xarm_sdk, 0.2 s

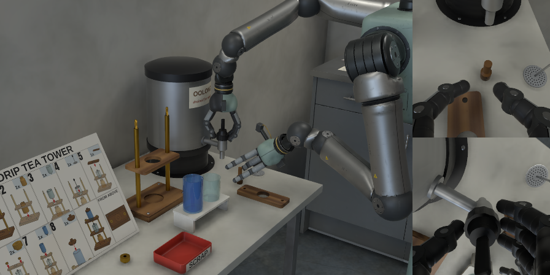R 585 48 913, 1 0 -100, -85 -53 -1, 40, tips 0 -28 145, 23 26 146, 0 29 147, -23 26 146. L 456 82 847, 73 -15 -66, -21 -98 -1, 27, tips 0 23 145, 23 -103 129, 0 -21 147, -23 -96 135. Base. Camera -279 1543 1594, 49 -79 -37, -85 -53 1
right.set_servo_cartesian([584.8, 47.9, 913.3, -179.6, 0.0, -58.0])
right.set_gripper_position(269)
right.move_thumb(0.0, -28.4, 144.6)
right.move_index(23.0, 26.1, 146.1)
right.move_middle(0.0, 29.3, 146.8)
right.move_ring(-23.0, 25.9, 146.1)
left.set_servo_cartesian([455.8, 82.3, 847.3, -179.5, -48.4, -12.2])
left.set_gripper_position(180)
left.move_thumb(0.0, 23.2, 144.7)
left.move_index(23.0, -102.7, 128.9)
left.move_middle(0.0, -21.2, 146.8)
left.move_ring(-23.0, -95.6, 135.1)
base.move(0.0, 0.0, 0.0)

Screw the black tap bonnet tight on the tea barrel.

right.set_servo_cartesian([585.9, 48.5, 913.4, -179.7, 0.0, -63.5])
right.set_gripper_position(147)
right.move_thumb(0.0, -8.4, 137.6)
right.move_index(23.0, 17.1, 144.1)
right.move_middle(0.0, 17.3, 143.8)
right.move_ring(-23.0, 16.9, 144.1)
left.set_servo_cartesian([456.1, 82.4, 847.2, -179.5, -48.4, -12.2])
left.move_thumb(0.0, 23.4, 144.6)
left.move_index(23.0, -102.6, 128.7)
left.move_middle(0.0, -21.7, 146.8)
left.move_ring(-23.0, -99.6, 131.5)
base.move(0.1, 0.1, 0.0)
